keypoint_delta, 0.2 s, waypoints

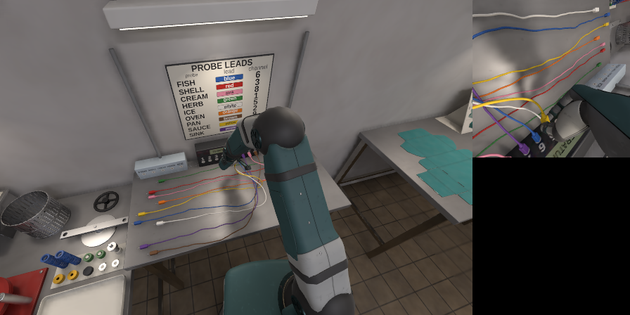R -13 712 605, 38 66 65, -81 58 -11, 0, tips 16 37 124, 16 58 125, 7 45 63. Base. Head 0 48. Camera 1661, 0 74 67, 100 0 0

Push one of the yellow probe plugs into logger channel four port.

R476535503489498509491499505t505531485i507468483m500500500 E500499
